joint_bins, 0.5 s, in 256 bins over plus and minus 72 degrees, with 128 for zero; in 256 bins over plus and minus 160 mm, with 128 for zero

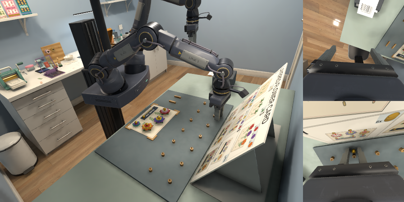R joints -5 65 -19 49 -3 66 18, 652 -231 22, 0 0 -100, -33 -94 0, 25. L joints -22 23 -9 89 -17 73 19, 469 162 228, 0 0 -100, 0 -100 0, 110. Torso joints 503. Base. Camera 653 -888 522, -37 76 -53, 92 36 -13

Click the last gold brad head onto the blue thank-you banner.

127 126 128 128 128 130 128 19 128 128 128 128 128 128 128 255 128 128 128 128
